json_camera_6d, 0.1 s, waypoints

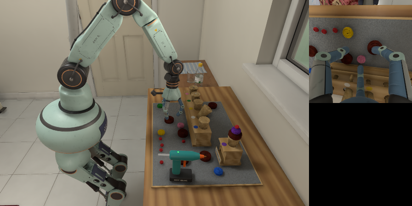R 82 55 1071, -3 90 44, 47 -37 80, 63, tips 0 -39 147, 34 20 146, -34 20 147. Base. Camera 1487, -3 -83 -56
{"arm": {"position": [0.082, 0.055, 1.071], "rotation": [-0.883, -0.225, 0.412, 0.468, -0.375, 0.800], "gripper": 0.063, "thumb": [0.000, -0.039, 0.147], "index": [0.034, 0.020, 0.146], "middle": [-0.034, 0.020, 0.147]}, "base": [0.000, 0.000, 0.000]}

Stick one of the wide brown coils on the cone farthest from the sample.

{"arm": {"position": [0.080, 0.051, 1.114], "rotation": [-0.862, -0.262, 0.434, 0.507, -0.469, 0.723], "gripper": 0.063, "thumb": [0.000, -0.039, 0.146], "index": [0.034, 0.020, 0.147], "middle": [-0.034, 0.020, 0.147]}, "base": [0.000, 0.000, 0.000]}
